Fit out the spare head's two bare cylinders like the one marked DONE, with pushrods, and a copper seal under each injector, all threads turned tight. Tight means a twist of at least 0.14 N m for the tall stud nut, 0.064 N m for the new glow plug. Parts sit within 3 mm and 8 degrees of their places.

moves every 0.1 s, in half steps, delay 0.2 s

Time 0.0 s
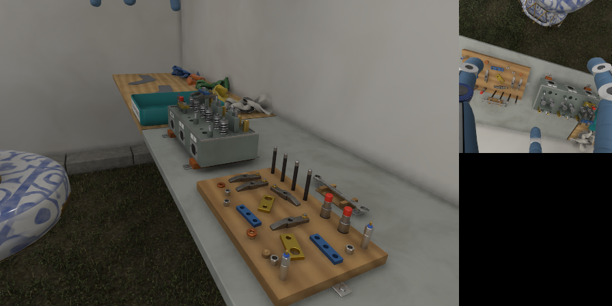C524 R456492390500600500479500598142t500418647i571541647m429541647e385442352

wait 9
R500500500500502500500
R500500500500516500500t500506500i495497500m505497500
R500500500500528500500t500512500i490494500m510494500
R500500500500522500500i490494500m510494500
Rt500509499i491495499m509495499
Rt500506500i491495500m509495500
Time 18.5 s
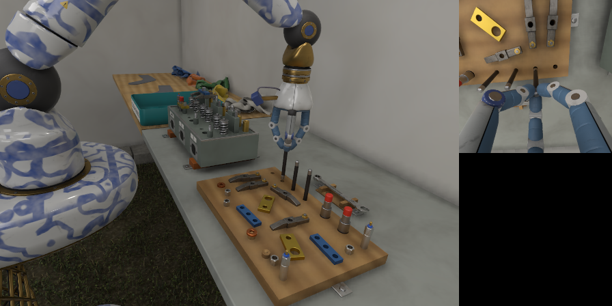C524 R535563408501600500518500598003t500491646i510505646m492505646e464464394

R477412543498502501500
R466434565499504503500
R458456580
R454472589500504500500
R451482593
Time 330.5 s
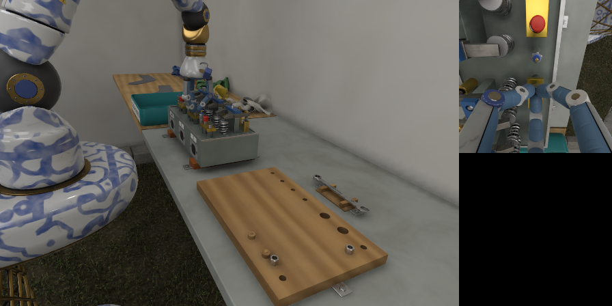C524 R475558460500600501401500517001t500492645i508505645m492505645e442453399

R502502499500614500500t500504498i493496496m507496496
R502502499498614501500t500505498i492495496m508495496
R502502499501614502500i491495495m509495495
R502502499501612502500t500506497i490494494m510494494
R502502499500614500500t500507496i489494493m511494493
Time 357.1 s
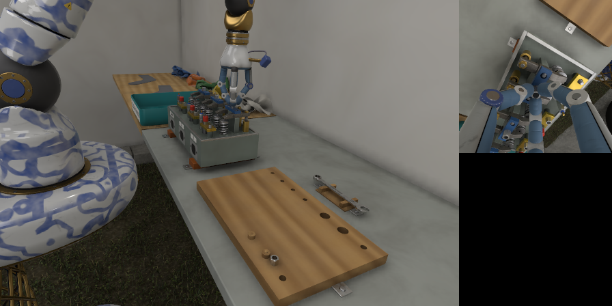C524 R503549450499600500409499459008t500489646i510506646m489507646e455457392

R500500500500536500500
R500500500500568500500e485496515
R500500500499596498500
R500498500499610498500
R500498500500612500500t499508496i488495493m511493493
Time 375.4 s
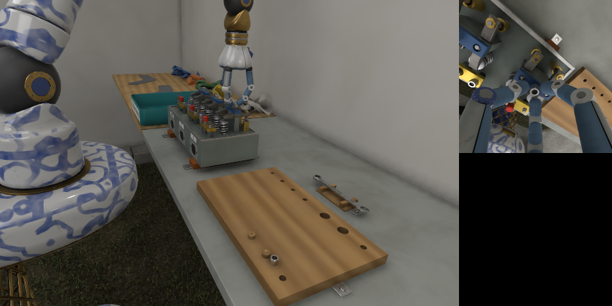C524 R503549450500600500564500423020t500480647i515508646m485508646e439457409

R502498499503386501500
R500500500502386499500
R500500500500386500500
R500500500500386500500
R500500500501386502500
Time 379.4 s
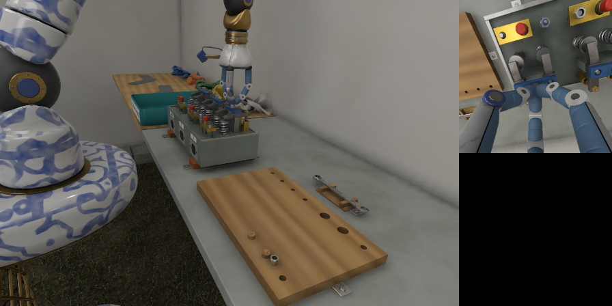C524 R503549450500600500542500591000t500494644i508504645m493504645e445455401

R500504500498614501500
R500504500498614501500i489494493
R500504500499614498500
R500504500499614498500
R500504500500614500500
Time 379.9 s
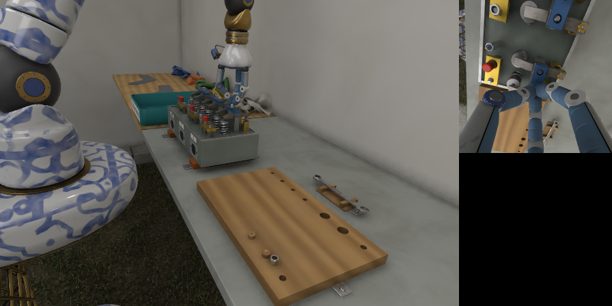C524 R503549450499600500600501510000t500493644i508504645m493504645e442456405

R502504499500614500500
R502504499498614501500e483508524
R502504499498612501500
R503504501497612499500t500507496
R503504501499614498500
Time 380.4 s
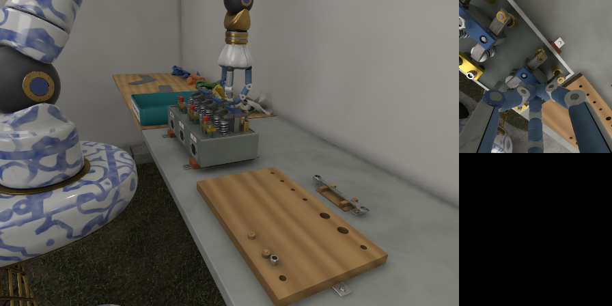C524 R502549450499600500559501419000t500493645i508504645m493504645e439456409

R503504501499608498500
R502504499500568500500
R502504499500526500500
hold
hold
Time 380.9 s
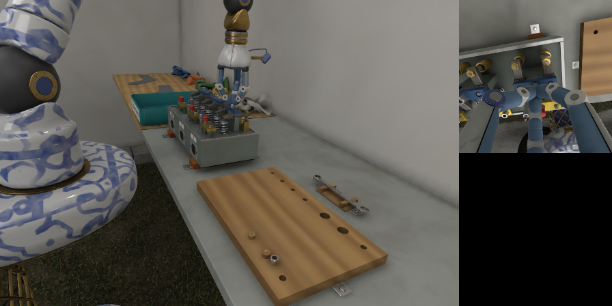C524 R502549450500600500473500404000t500493644i507504645m493504645e435458414

R500500500500500500500
hold
hold
hold
R502502499500496500500
R503504501498490501500t500504498i493496495m508495495
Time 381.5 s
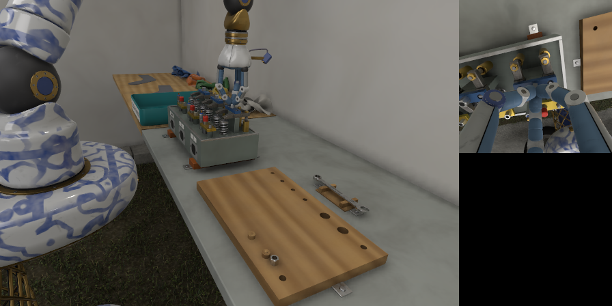C524 R502549450499600501470501405000t500493644i508504645m493504645e435458414

R503504501498470501500t500497500i500500499m500500499
R503504501500444500500t500491502i506504501m494504501
R502504499502416499500t500489503i507504502m492505502
R502504499500396500500t500489503m492505502
R500502500500388500500t500495501m493505502
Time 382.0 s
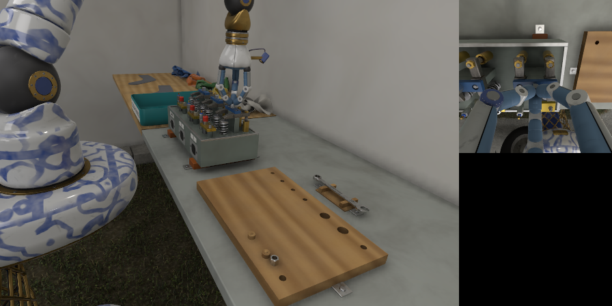C524 R502549450499600500499500400006t500489645i510506645m491505645e436458413

R500500500500386500500t500499500m498502501
R500498500502386499500t500501500m501500500
R500498500503386501500
R500500500501386502500t500501500
R500500500500386500500
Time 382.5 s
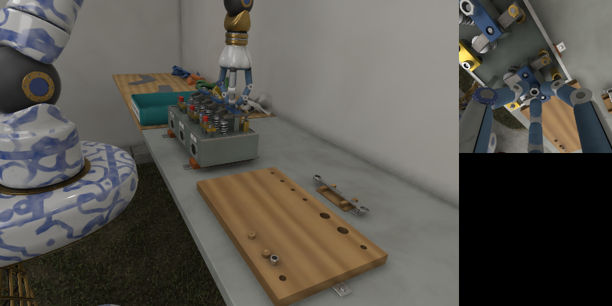C524 R503550450500600500585500447019t500482647i514508646m484509647e440456408

R500500500500386500500
R500498500501386502500
R500498500501386502500
R500500500501388502500
R499500498500388500500
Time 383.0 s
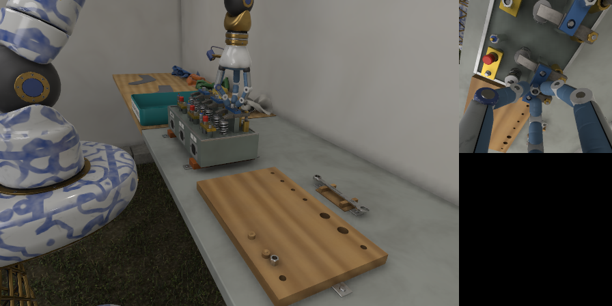C524 R503550450499600500589501546018t500483647i514508646m485509647e444456404

R500500500503386501500
R500500500503386501500
R500500500500386500500
R500500500500386500500e509500491
R500500500500386500500
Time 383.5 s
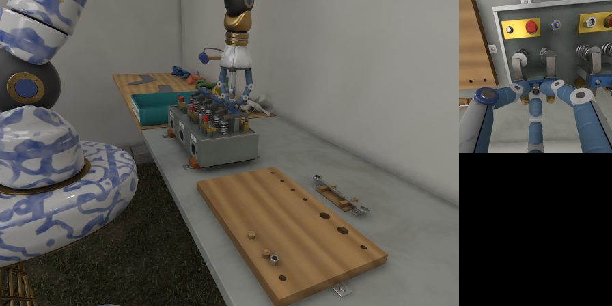C524 R503550450499600500506500600018t500483647i514508646m485509647e447455399

R500500500500386500500
R499500498501388502500
R499498498501386502500
R500498500502386499500
R500500500502388499500
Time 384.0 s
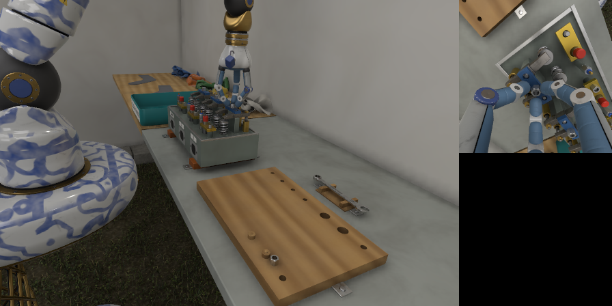C524 R503550450499600500417499556018t500483647i514508646m485509647e451456396

R500500500501394502500
R500500500501432502500
R500500500500474500500
hold
R500500500
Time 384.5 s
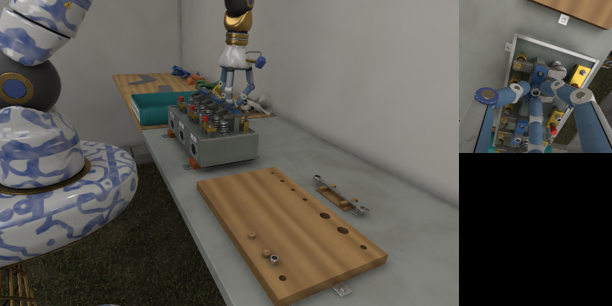C524 R503550450499600500403499477018t500483647i514508646m485509647e454456392

Rt500503500i498499500m503498500
Rt500505500i496498500m504497500
R500498500500502500500t500505500m504497500
R500498500500504500500t500506500i496497500m505497500
R500500500500510500500t500506500i496497500m501499500
R500500500500528500500t500501500i499499500m502499499
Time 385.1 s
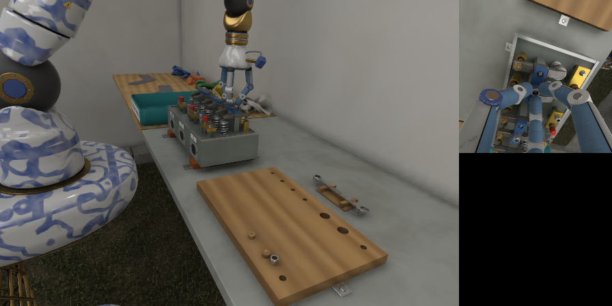C524 R503549450499600500403499478010t500487647i511507647m488507647e454456392

R500500500500552500500t500510494i487493492m514491491
R500502500500580500500t500519487i476487482m526484481
R500502500500600500500t500515491i482490487m519488487
R502504499497610499500t500508495i486492491m514492491
R502504499497614499500t500509495i485492490m515492490
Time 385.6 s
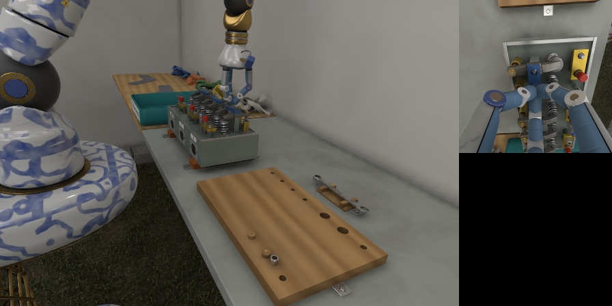C524 R502549450499600500403499523000t500494644i507504645m493504645e453456394

R502504499498616501500t500510494i484491489m516491489
R502504499500614500500i483491488m517491488
R502504499499614498500t500512493i482490487m518490487
R501504497497614499500m519490486
R502504499498614501500t500513492i481489486m520489486
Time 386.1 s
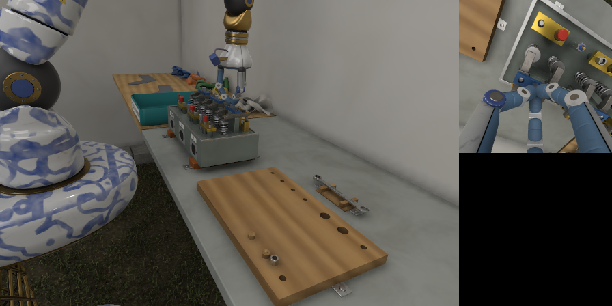C524 R502549450499600500469500595000t500494644i507504645m493504645e449455397

R502504499498614501500t500514491i480488484m521489484e483502520
R501504497500614500500t500515491i479488484m522488484
R501504497499614498500t500516490i478487483m523488483
R501504497497614499500i477487482m523487482
R502504499498614501500t500517489i476487481m524487481
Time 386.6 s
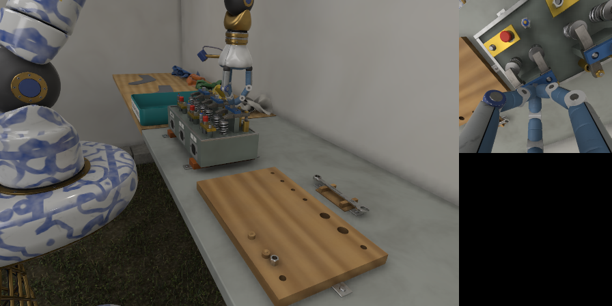C524 R502549450499600500566500575000t500494644i507504645m493504645e445455402

R502504499500614500500t500518488i475486480m525486480
R502504499500614500500i475486479m526486479
R502504499498614501500t500519487i474485478m527486478
R502504499497614499500t500520486i473485476m528485476
R500504500497614499500
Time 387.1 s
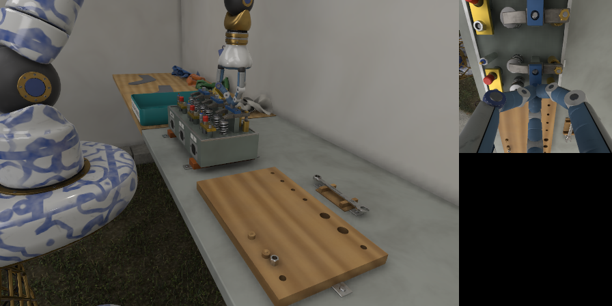C524 R502549450499600500598501481000t500493644i507504645m493503645e442456405

R500504500499608498500
R502504499500568500500
R502504499500526500500
hold
hold
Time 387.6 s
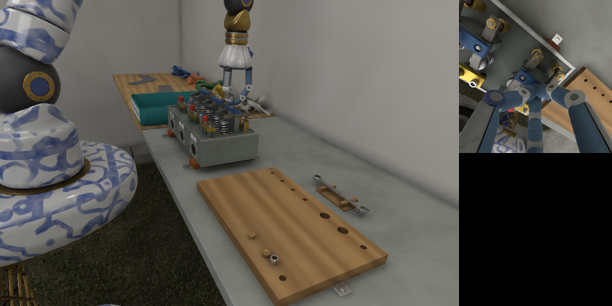C524 R502549450499600500554501416000t500494644i507504645m493503645e439457409

R502504499500528500500
R502504499500554500500
R502504499497566499500
R503502501497564499500
R503502501500542500500
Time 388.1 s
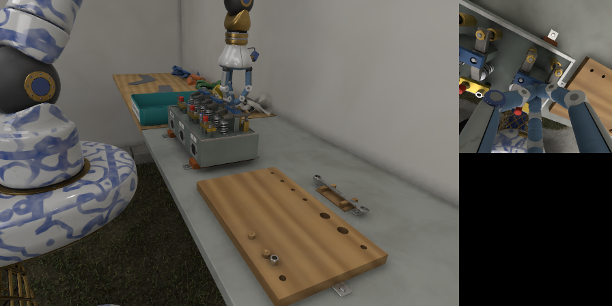C524 R502549450499600500531501405000t500493644i507504645m493503645e438457410

hold
hold
R502502499499534498500e491506514
R502502499499562498500
R503502501498548501500
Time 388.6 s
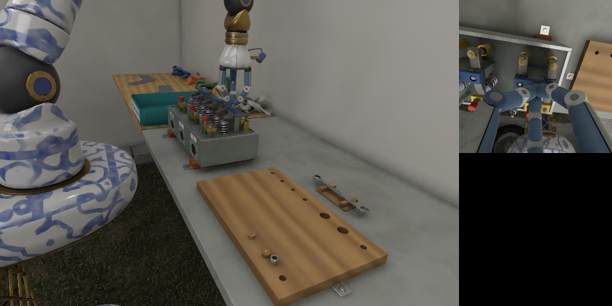C524 R502549450499600500505500400000t500494644i507504645m493503645e437457412

hold
R504502498500504500500
hold
hold
R502500499500500500500
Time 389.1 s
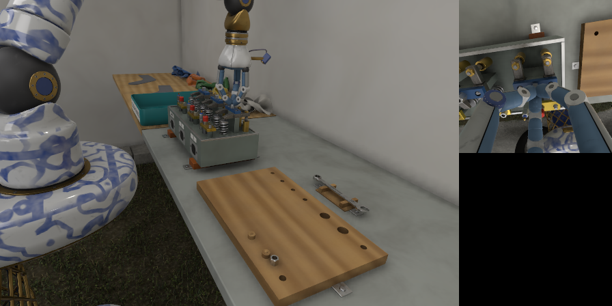C524 R502549450499600500478500402000t500494644i508504645m493504645e436458414

hold
hold
hold
R500500500500500500500
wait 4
R502502499t500517489i476487480m524486480
Rt500505496i489494492m511494492
R502502499499502498500t500491501i504503500m495504500
R502496499499504498500t500486502i509506501m490507501
R504474498t500486503i510507502m489508502
R503456489500498500500t500492502i508505502m492504502
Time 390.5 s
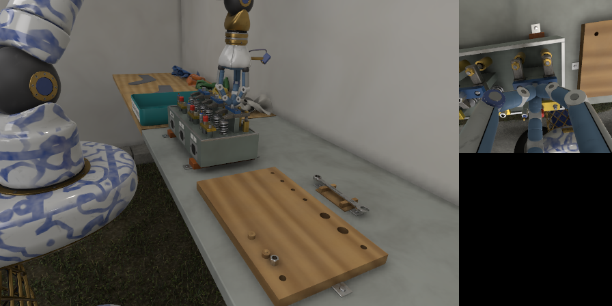C524 R502550450499600500478500402000t500493644i508504645m492504645e435458414

R505466454501480502500t500498501i503502501m497501501
R512490419501464502500t500501500
R515512400500454500500
R516526397500450500500
R514532398500448500500
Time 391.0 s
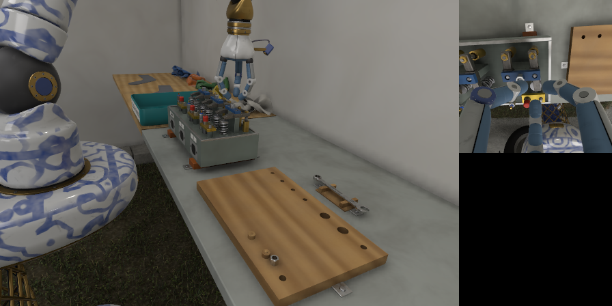C524 R504543441499600500490500400024t500480647i517510646m483510647e435454407

R515534400500448500500
R515534400500448500500
R517534399499448498500
R517534399499448498500
R515532400500448500500
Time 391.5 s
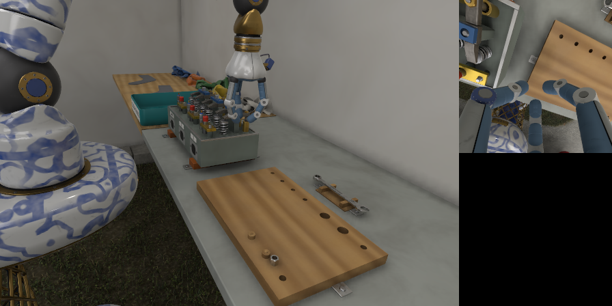C524 R508551414499600501536501407023t500481647i517510647m483510647e439451396

R515532400500448500500
R515534400499448498500
R515534400499448498500
R515534400498448501500
R515532400498448501500
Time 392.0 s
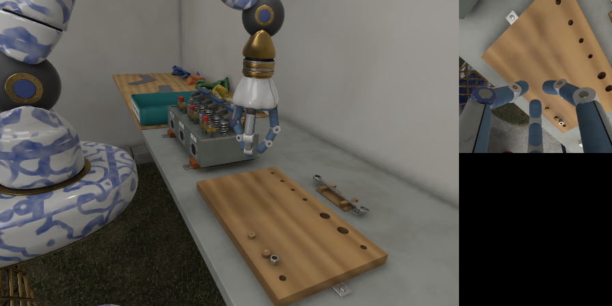C524 R513561387500600501575501434023t500481647i517510647m483510647e446451388

R515532400499448498500
R515534400499448498500
R515534400499450498500
R516536401500450500500
R515536407500452500500
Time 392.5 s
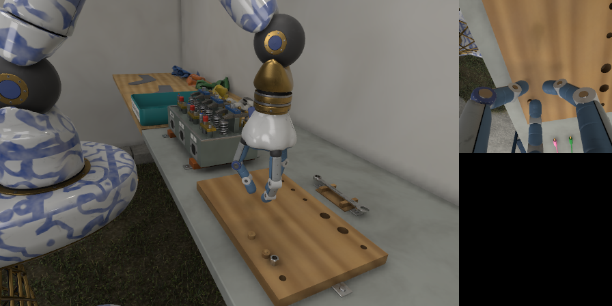C524 R517570360500600500597500475023t500481647i517510647m483510647e457455378

R510536429499462498500
R506530456499476498500
R502518478
hold
hold
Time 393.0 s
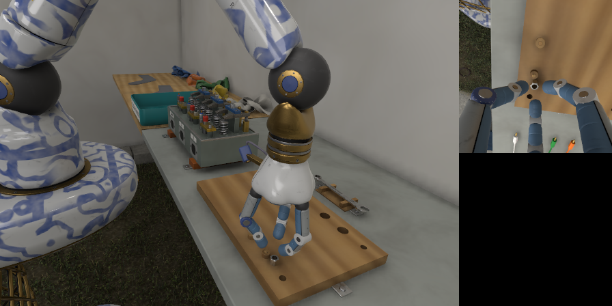C524 R520579340500600501599500511023t500481647i517510647m483510647e466461366

hold
hold
R501514502
R502526504
R502526504
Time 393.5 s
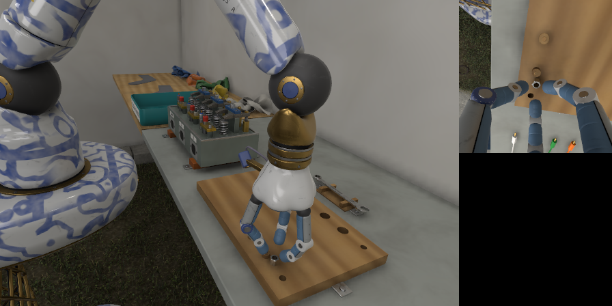C524 R520580339500600500599500512023t500481647i517510647m483510647e467462365

R499518503
R498510501
R500506500
hold
hold
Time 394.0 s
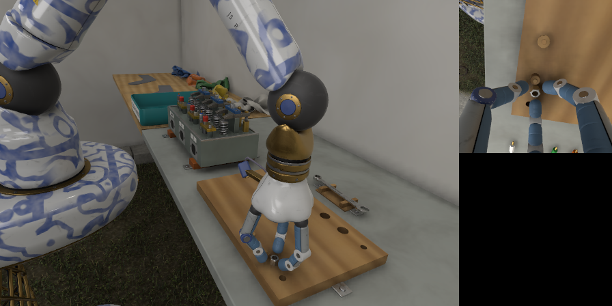C524 R520585339500600500599500512023t500481647i517510647m483510647e469464365

hold
Rt500505500i496497500m504498500
hold
R500500500500498500500t500505500i496497500m505498500
Rt500505500i495498500m505497500
Rt500505500i495498500m505497500
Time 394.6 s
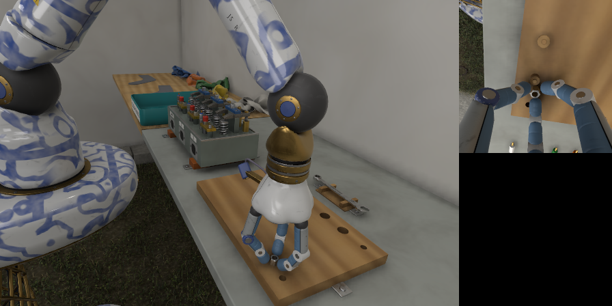C524 R521586339500600500599500512016t500485647i514508647m486508647e470464365

Rt500505500i495498500m505497500
Rt500502499i497498498m503498498
Rt500505497i492495495m508495495
Rt500509495i488493492m512493492
Rt500510494m513493492
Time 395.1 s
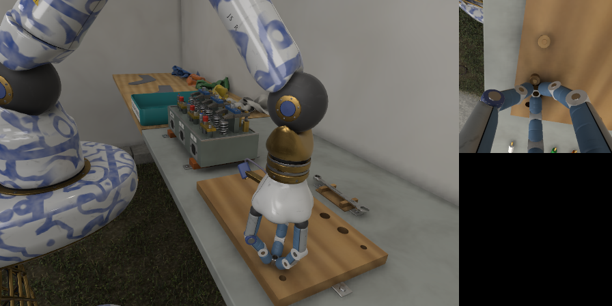C524 R521585339500600500599500513010t500488647i511507647m488507648e470464364

Rm512493493
Rt500509495
hold
hold
R497474504
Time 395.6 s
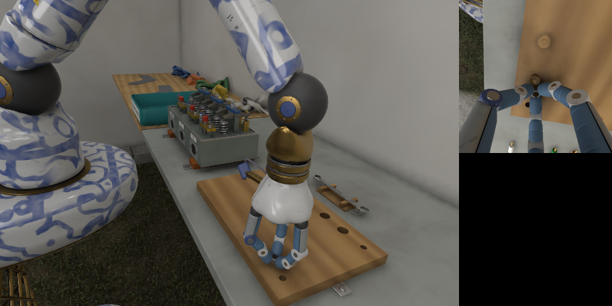C524 R521586339500600500599500513008t500489646i511506646m490507646e470464364

R495452512500492500500
R491444530500466500500
R486454546500440500500
R481464555500426500500
R478472561500422500500
